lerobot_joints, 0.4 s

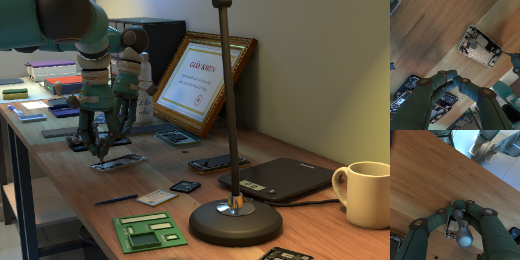R joints 113 58 -88 105 93 -76 -51, 492 -118 60, 0 0 -100, -54 84 0, 3, tips 0 -10 144, 12 8 146, -12 12 145. L joints 108 27 -70 47 -81 95 -95, 581 20 56, -28 -12 -95, -70 -65 29, 0, tips 0 4 145, 12 -4 146, -12 -5 146. Torso joints 382. Base. Camera 172 -1256 391, 43 87 -25, 90 -45 -2
{"right_j1.pos": 113.4, "right_j2.pos": 57.8, "right_j3.pos": -88.3, "right_j4.pos": 105.4, "right_j5.pos": 93.1, "right_j6.pos": -76.2, "right_j7.pos": -51.1, "right_grip.pos": 2, "right_thumb_x.pos": 0.0, "right_thumb_y.pos": -10.0, "right_thumb_z.pos": 144.4, "right_index_x.pos": 11.5, "right_index_y.pos": 8.1, "right_index_z.pos": 146.0, "right_middle_x.pos": -11.5, "right_middle_y.pos": 12.1, "right_middle_z.pos": 145.3, "left_j1.pos": 107.8, "left_j2.pos": 26.8, "left_j3.pos": -70.0, "left_j4.pos": 46.8, "left_j5.pos": -80.6, "left_j6.pos": 94.9, "left_j7.pos": -94.7, "left_grip.pos": 0, "left_thumb_x.pos": 0.0, "left_thumb_y.pos": 4.3, "left_thumb_z.pos": 144.6, "left_index_x.pos": 11.5, "left_index_y.pos": -3.9, "left_index_z.pos": 146.2, "left_middle_x.pos": -11.5, "left_middle_y.pos": -5.1, "left_middle_z.pos": 145.9, "t1.pos": 381.7, "forward.pos": 0.0, "left.pos": 0.0, "turn_left.pos": 0.0}

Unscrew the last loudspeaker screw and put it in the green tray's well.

{"right_j1.pos": 113.5, "right_j2.pos": 57.8, "right_j3.pos": -88.1, "right_j4.pos": 105.4, "right_j5.pos": 93.2, "right_j6.pos": -76.4, "right_j7.pos": -51.2, "right_grip.pos": 0, "right_thumb_x.pos": 0.0, "right_thumb_y.pos": 3.0, "right_thumb_z.pos": 138.4, "right_index_x.pos": 11.5, "right_index_y.pos": 3.2, "right_index_z.pos": 144.0, "right_middle_x.pos": -11.5, "right_middle_y.pos": -3.8, "right_middle_z.pos": 138.4, "left_j1.pos": 107.8, "left_j2.pos": 26.8, "left_j3.pos": -70.0, "left_j4.pos": 46.7, "left_j5.pos": -80.6, "left_j6.pos": 94.9, "left_j7.pos": -94.8, "left_grip.pos": 0, "left_thumb_x.pos": 0.0, "left_thumb_y.pos": 2.7, "left_thumb_z.pos": 144.0, "left_index_x.pos": 11.5, "left_index_y.pos": -2.6, "left_index_z.pos": 145.5, "left_middle_x.pos": -11.5, "left_middle_y.pos": -4.1, "left_middle_z.pos": 145.5, "t1.pos": 381.7, "forward.pos": 0.2, "left.pos": 0.0, "turn_left.pos": 0.0}
